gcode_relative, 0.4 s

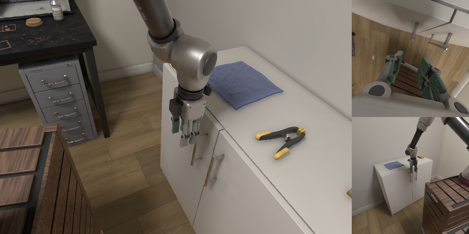R 710 224 791, -2 -1 -100, 23 -97 0, 45. Camera 559 -221 1303, 19 70 -69, 98 -21 6

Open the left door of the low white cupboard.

G91 G1 X37.8 Y17.3 Z-58.6 A-0.2 B-0.5 C1.3 S45.0
